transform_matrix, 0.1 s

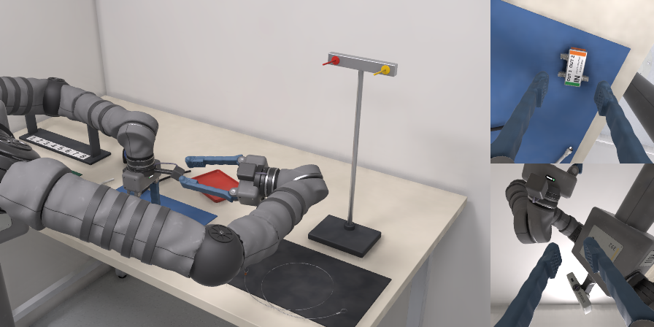R 440 -208 256, -53 85 0, -71 -44 -55, 32. L 424 -37 50, 0 0 -100, -92 -38 0, 64. Camera -255 -1172 886, 59 67 -46, 74 -67 -1
right matrix: 0.464 -0.709 -0.530 0.440 0.290 -0.444 0.848 -0.208 -0.837 -0.547 -0.001 0.256; gripper: 0.032
left matrix: 0.383 -0.924 0.000 0.424 -0.924 -0.383 0.002 -0.037 -0.002 0.000 -1.000 0.050; gripper: 0.064

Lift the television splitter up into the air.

left matrix: 0.383 -0.924 0.000 0.424 -0.924 -0.383 0.001 -0.038 -0.001 0.000 -1.000 0.028
